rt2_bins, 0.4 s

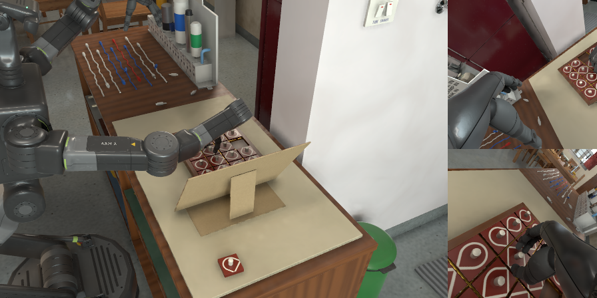R 593 -104 57, -2 5 -100, -34 94 5, 27, tips 15 24 124, 24 66 125, 6 66 125, -10 42 63, -22 39 57. L 469 186 413, 0 0 -100, -100 0 0, 96, tips 15 12 123, 21 -106 124, 4 -106 125, -13 -107 122, -28 -104 102. Base. Camera 163 -1155 926, 33 72 -61, 91 -41 1

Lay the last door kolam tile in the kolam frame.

0 124 113 156 115 141 151 193 128 130 128 128 128 128 128 128 128 128 127 129 128 128 130 128 129 128 128 128 128 0 128 128 128 128 128 128 128 128 128 128 128 128 128 128 128 128 128 128
